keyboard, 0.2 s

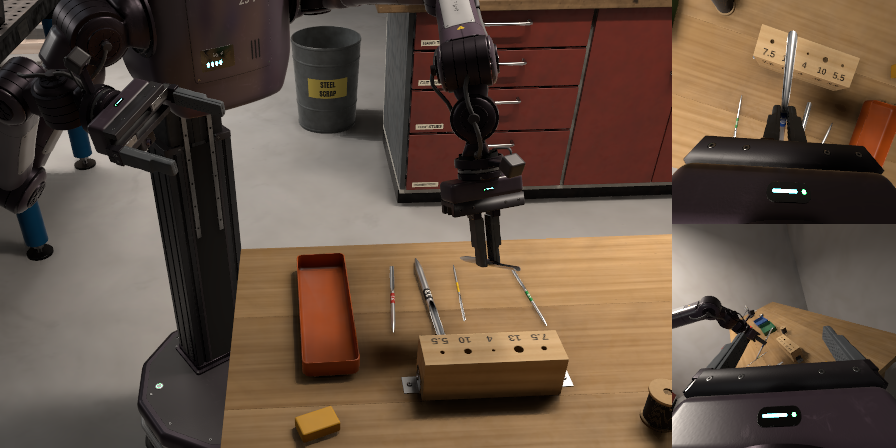R -188 403 817, 92 7 -40, -40 26 -88, 110. L 223 618 842, 13 92 -37, -96 2 -28, 9. Camera 761, 0 55 83, 100 0 0

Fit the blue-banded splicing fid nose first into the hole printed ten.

L> a7 r19 s30 k8 q1 l3 x9
